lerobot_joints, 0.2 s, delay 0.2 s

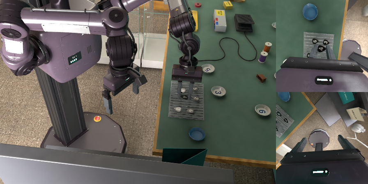R joints 151 10 -134 82 -77 62 144, 498 -113 209, 0 0 -100, 0 -100 0, 110. L joints 128 38 -121 94 -61 28 95, 563 151 69, 18 -26 -95, -82 -57 0, 28. Torso joints 590. Base. Camera 1000 -580 935, -48 51 -71, 74 68 -1
{"right_j1.pos": 151.3, "right_j2.pos": 10.1, "right_j3.pos": -134.0, "right_j4.pos": 82.2, "right_j5.pos": -77.3, "right_j6.pos": 62.3, "right_j7.pos": 144.2, "right_grip.pos": 100, "left_j1.pos": 128.0, "left_j2.pos": 38.2, "left_j3.pos": -120.9, "left_j4.pos": 94.5, "left_j5.pos": -61.3, "left_j6.pos": 28.2, "left_j7.pos": 94.8, "left_grip.pos": 26, "t1.pos": 589.8, "forward.pos": 0.0, "left.pos": 0.0, "turn_left.pos": 0.0}

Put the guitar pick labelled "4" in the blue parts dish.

{"right_j1.pos": 151.4, "right_j2.pos": 10.2, "right_j3.pos": -134.0, "right_j4.pos": 82.2, "right_j5.pos": -77.4, "right_j6.pos": 62.3, "right_j7.pos": 144.2, "right_grip.pos": 100, "left_j1.pos": 121.0, "left_j2.pos": 19.4, "left_j3.pos": -121.8, "left_j4.pos": 68.8, "left_j5.pos": -59.6, "left_j6.pos": 35.7, "left_j7.pos": 91.2, "left_grip.pos": 24, "t1.pos": 589.5, "forward.pos": 0.1, "left.pos": -0.3, "turn_left.pos": 0.0}
